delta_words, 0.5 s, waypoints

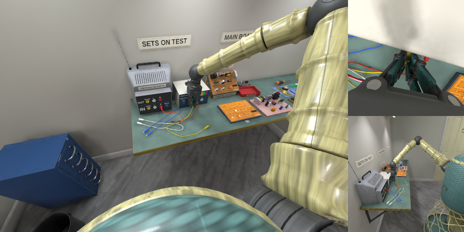R 125 554 677, 0 100 3, 96 -1 27, 10. Camera 614, 0 70 71, 100 0 0

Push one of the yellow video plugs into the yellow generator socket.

R right 1 down 7 near 2 tipaway 9 tipleft 3 close 10
